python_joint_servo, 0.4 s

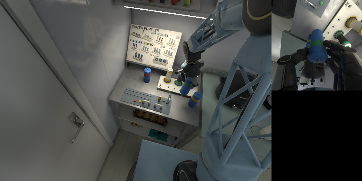R joints -20 18 -12 121 -20 40 0, 614 11 1052, 10 -27 -96, 92 39 -1, 51, tips 0 -35 176, 30 28 177, 0 39 179, -30 28 177. Torso joints 532. Base. Camera 11 222 1674, 57 15 -81, 25 -97 0
arm.servo_j([-0.348, 0.318, -0.216, 2.106, -0.345, 0.691, 0.005])
arm.gripper.move(0.051)
arm.move_thumb(0.000, -0.035, 0.176)
arm.move_index(0.030, 0.028, 0.177)
arm.move_middle(0.000, 0.039, 0.179)
arm.move_ring(-0.030, 0.028, 0.177)
torso.move(0.532)
base.move(0.000, 0.000, 0.000)

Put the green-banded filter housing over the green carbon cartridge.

arm.servo_j([-0.174, 0.329, -0.070, 1.959, -0.271, 0.654, -0.541])
arm.gripper.move(0.036)
arm.move_thumb(0.000, -0.023, 0.172)
arm.move_index(0.030, 0.026, 0.176)
arm.move_middle(0.000, 0.021, 0.175)
arm.move_ring(-0.030, 0.026, 0.177)
